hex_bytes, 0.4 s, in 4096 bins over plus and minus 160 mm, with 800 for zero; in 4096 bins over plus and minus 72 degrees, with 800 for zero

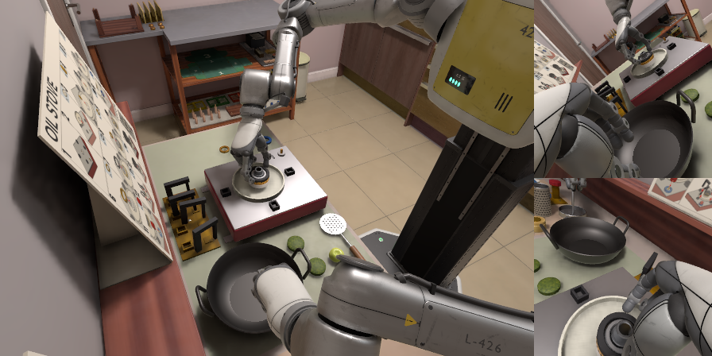R -14 592 636, 29 94 -16, -56 4 -83, 37, tips 13 14 129, 17 87 130, 7 48 68, -11 46 60. L 27 541 246, -9 98 19, 42 20 -88, 26, tips 15 -30 134, 25 -71 135, 7 -72 135, -11 -43 71. Base. Camera 699, 1 69 72, 100 -1 0

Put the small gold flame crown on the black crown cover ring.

6C271C68181D7B07939427FF7F37F67F18197FE8007F886C8017E885E800800800800800800BF9800800800800800800800800800800800800800800800
